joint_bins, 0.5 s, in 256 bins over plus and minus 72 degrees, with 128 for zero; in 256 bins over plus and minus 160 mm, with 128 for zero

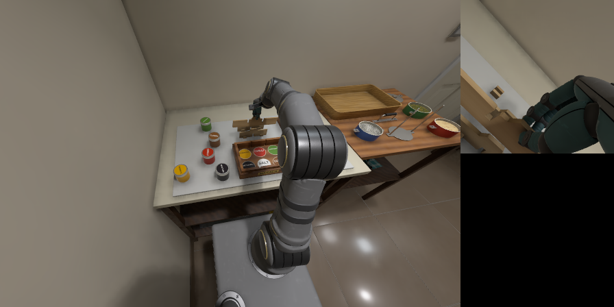R joints 4 13 -9 94 17 37 -23, 560 -75 144, 2 0 -100, 100 0 2, 2, tips 13 31 104, 20 45 105, 6 45 105. Torso joints 461. Base. Camera 14 145 587, 62 -11 -78, -18 -98 0

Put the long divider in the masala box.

131 89 126 174 126 121 121 0 128 128 128 128 128 128 128 128 128 128 128 128 128
